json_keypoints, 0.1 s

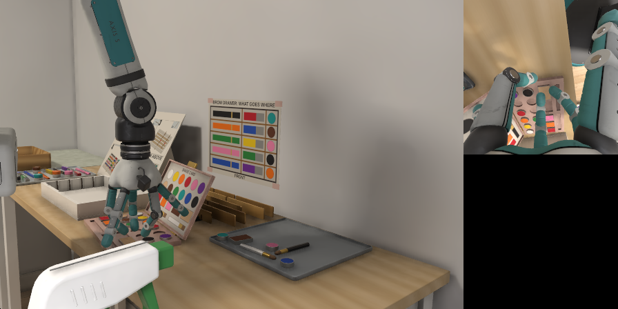R 380 34 61, 0 1 -100, -52 86 1, 30, tips 0 -23 146, 111 -36 131, 14 19 146, -13 18 146, -112 -37 130. Base. Camera 178 -809 347, 44 88 -15, 90 -44 2
{"arm": {"points": [380.4, 32.8, 181.1, 393.2, 13.1, 60.8, 367.4, 55.6, 61.4], "thumb": [0.0, -22.8, 145.8], "index": [110.9, -36.1, 131.0], "middle": [13.9, 19.2, 146.0], "ring": [-12.9, 17.8, 146.0], "little": [-112.3, -36.6, 129.6]}, "base": [0.0, 0.0, 0.000]}

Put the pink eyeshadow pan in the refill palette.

{"arm": {"points": [432.5, 0.9, 181.4, 438.6, -23.7, 61.4, 426.9, 25.9, 61.5], "thumb": [0.0, -23.6, 146.6], "index": [112.6, -37.0, 129.5], "middle": [14.1, 19.2, 146.4], "ring": [-13.8, 18.5, 146.9], "little": [-113.0, -36.5, 128.9]}}
